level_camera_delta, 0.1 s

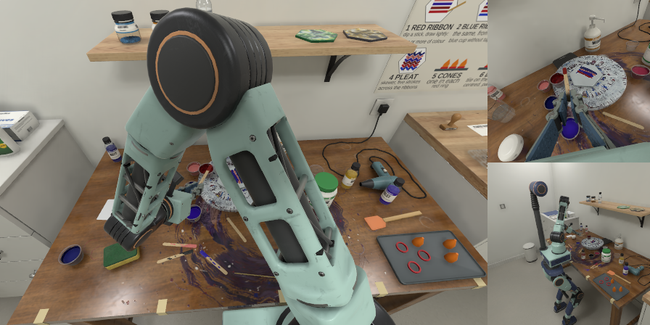R -150 539 427, 24 57 79, 96 -1 -29, 9. Base. Head -4 45. Camera 704, 0 71 71, 100 0 0

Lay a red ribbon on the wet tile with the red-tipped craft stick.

R499496504496501502498 B500500500
